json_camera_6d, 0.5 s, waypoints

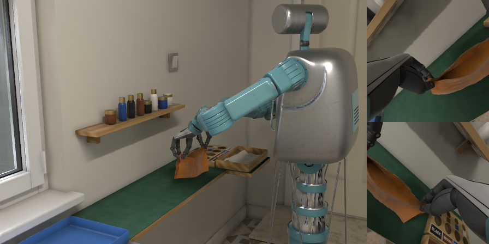R 92 108 2062, -4 97 24, -88 -15 45, 0, tips 16 37 125, 23 48 125, 5 47 125. L -6 144 1896, -6 97 24, 88 16 -44, 1, tips 15 -41 123, 21 -56 125, 4 -57 124. Base. Camera 678, -1 -98 -21
{"right": {"position": [0.092, 0.108, 2.062], "rotation": [-0.476, 0.189, -0.859, -0.878, -0.150, 0.454], "gripper": 0.000, "thumb": [0.016, 0.037, 0.125], "index": [0.023, 0.048, 0.125], "middle": [0.005, 0.047, 0.125]}, "left": {"position": [-0.006, 0.144, 1.896], "rotation": [0.470, -0.186, 0.863, 0.881, 0.162, -0.445], "gripper": 0.001, "thumb": [0.015, -0.041, 0.123], "index": [0.021, -0.056, 0.125], "middle": [0.004, -0.057, 0.124]}, "base": [0.000, 0.000, 0.000]}

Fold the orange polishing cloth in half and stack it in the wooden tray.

{"right": {"position": [0.084, 0.095, 2.064], "rotation": [-0.477, 0.189, -0.858, -0.878, -0.150, 0.455], "gripper": 0.000, "thumb": [0.017, 0.058, 0.117], "index": [0.019, 0.035, 0.118], "middle": [0.005, 0.041, 0.121]}, "left": {"position": [-0.008, 0.133, 1.896], "rotation": [0.466, -0.184, 0.865, 0.883, 0.147, -0.445], "gripper": 0.000, "thumb": [0.017, -0.056, 0.117], "index": [0.020, -0.044, 0.120], "middle": [0.004, -0.054, 0.122]}, "base": [0.000, 0.000, 0.000]}
